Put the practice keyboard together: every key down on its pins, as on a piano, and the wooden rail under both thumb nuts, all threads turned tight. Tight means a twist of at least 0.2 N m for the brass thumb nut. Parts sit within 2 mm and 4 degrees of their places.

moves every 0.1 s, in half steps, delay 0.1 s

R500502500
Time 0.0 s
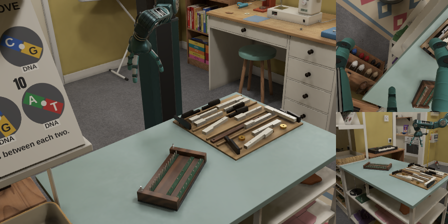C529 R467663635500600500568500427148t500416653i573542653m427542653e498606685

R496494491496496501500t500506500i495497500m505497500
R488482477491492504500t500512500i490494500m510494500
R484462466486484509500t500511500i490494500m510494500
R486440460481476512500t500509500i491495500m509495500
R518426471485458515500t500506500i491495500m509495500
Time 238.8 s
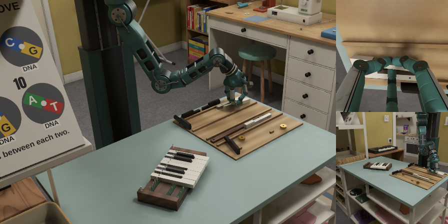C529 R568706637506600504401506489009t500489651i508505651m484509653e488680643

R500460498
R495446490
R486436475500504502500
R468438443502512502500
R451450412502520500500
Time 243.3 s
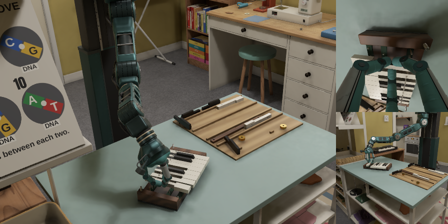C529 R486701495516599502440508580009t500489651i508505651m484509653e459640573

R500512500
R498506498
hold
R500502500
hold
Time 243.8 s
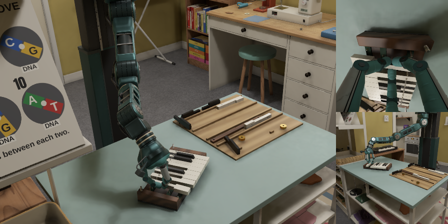C529 R486702495517599502441508580009t500489651i508505651m484509653e459639573

hold
hold
R502502500500498500500
R502504500
R500508500
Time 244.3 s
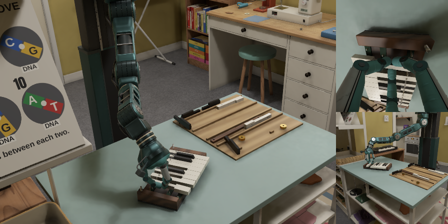C529 R486703495517599503440508579009t500489651i508505651m484509653e459639573

Rt500499500i500500499m505497498
Rt500494501i505503501m501499499
Rt500491501i509505501m499501499
Rt500492501i509505501
Rt500495501i507504501m498501500
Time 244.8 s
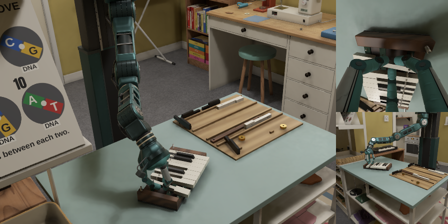C529 R486703495517599502440508579020t500481652i515509652m483510652e459639573

Ri503502501
R500500500
R498494498
R498488498
R500482500
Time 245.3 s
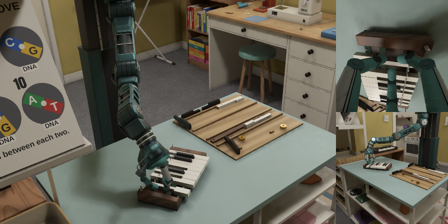C529 R486702495517599502440508579024t500479653i518510653m482510652e459639573

R500488502
hold
R502502500
hold
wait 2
R502482500t500496500i503502500m497502500
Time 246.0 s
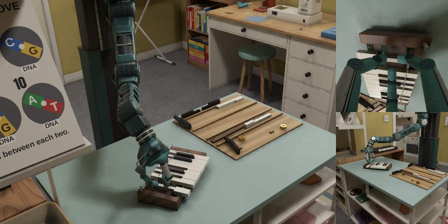C529 R486700495517599503440508579025t500479653i518510653m482510652e459640573

R504466504500498500500
R516460525498490502500
R530470554496478502500
R546484584494468502500
R556496605492460501500
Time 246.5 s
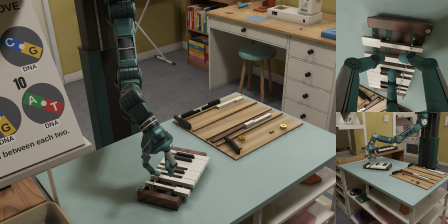C529 R491692504516599501430510571032t500475653i521512653m479512652e461652580

R561502617492454501500
R563502619494452502500
R561504619494454504500
R563504621494454504500
R565504621494452504500
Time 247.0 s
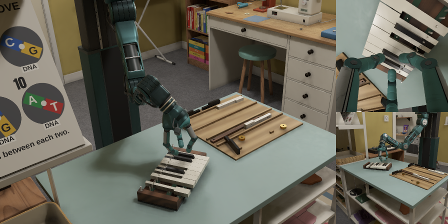C529 R506692534513599499408513537032t500475653i521512653m479512652e466669597

R565502619494452504500
R565504619494452504500
R565504619496452504500
R565504619496452504500
R565502619496452504500
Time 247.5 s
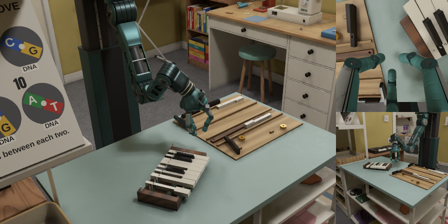C529 R523692564511599497401510496032t500475653i521512653m479512652e473676612

R565502621494452504500
R565502621494454504500
R565504621496454504500
R563504617496454504500
R563504617496452504500
